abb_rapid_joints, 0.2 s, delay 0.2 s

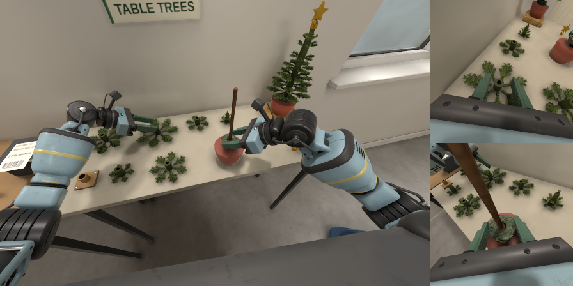R joints 62 39 -35 121 -121 64 -2, 525 -106 897, 46 66 -59, 82 -58 0, 52. L joints 76 24 -22 68 -100 75 -57, 677 179 858, 31 -77 -56, -93 -37 0, 44. Torso joints 374. Base. Head -8 50. Camera 202 -11 1272, 64 -9 -77, -14 -99 0
T_ROB_R: MoveAbsJ [62.4,39.0,-34.5,120.8,-120.8,64.1,-2.5], vmax, fine, tool0;
T_ROB_R: g_MoveTo 51.5;
T_ROB_L: MoveAbsJ [75.7,23.7,-22.1,67.7,-99.6,74.8,-57.4], vmax, fine, tool0;
T_ROB_L: g_MoveTo 44.4;
Set_torso [374.3];
Set_base [0.0,0.0,0.0];
Set_head [-7.9,50.0];

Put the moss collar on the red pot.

T_ROB_R: MoveAbsJ [60.3,39.0,-35.1,119.7,-121.8,61.8,-4.1], vmax, fine, tool0;
T_ROB_R: g_MoveTo 49.0;
T_ROB_L: MoveAbsJ [75.8,23.6,-22.1,67.5,-99.7,74.8,-57.5], vmax, fine, tool0;
Set_base [0.1,0.0,0.0];
